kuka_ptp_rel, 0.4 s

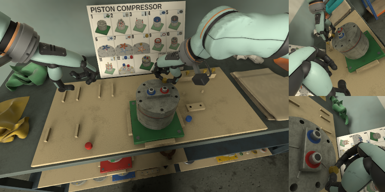R joints 108 68 -79 118 103 -60 35, 506 -70 163, 9 -5 -99, 52 85 0, 5, tips 15 25 91, 15 49 92, 6 37 53. L joints 90 84 -47 127 130 -76 27, 426 145 223, 0 0 -100, -44 90 0, 15, tips 14 -20 91, 14 -58 91, 5 -37 62. Torso joints 154. Base. Head -1 37. Camera 207 -1 459, 63 -1 -78, -2 -100 0

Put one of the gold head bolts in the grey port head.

R: PTP_REL {A1 -0.01, A2 -0.05, A3 -0.01, A4 -0.06, A5 0.01, A6 -0.01, A7 -0.02}
R: GRIP(10.9)
R: SET_thumb({thumb_x -0.3, thumb_y -6.4, thumb_z 0.6})
R: SET_index({index_x -0.1, index_y 6.1, index_z 0.8})
R: SET_middle({middle_x 0.0, middle_y 0.0, middle_z 1.8})
L: PTP_REL {A1 -0.04, A2 0.00, A3 0.00, A4 -0.04, A5 0.01, A6 0.00, A7 -0.06}
L: GRIP(14.8)
